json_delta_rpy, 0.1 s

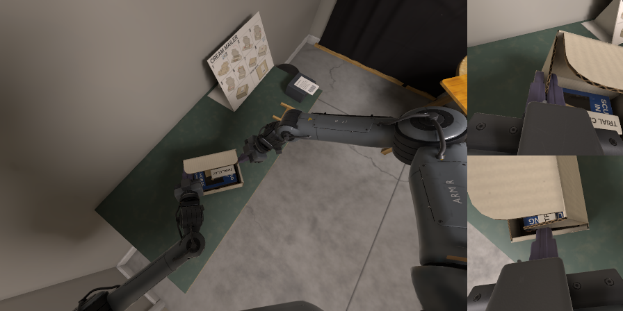R 487 -78 148, -5 54 -84, 100 8 0, 0. L 467 145 149, 90 11 -42, 13 -99 3, 6. Base. Head -8 68. Camera 216 -8 884, 37 -5 -93, -14 -99 0

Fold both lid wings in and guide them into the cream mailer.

{"right": {"position": {"x": -1.3, "y": 0.0, "z": -1.4}}, "left": {"position": {"x": -1.1, "y": -0.1, "z": -1.2}, "rotation": {"roll": 0.0, "pitch": -0.9, "yaw": 0.0}, "grip": 0.00}}
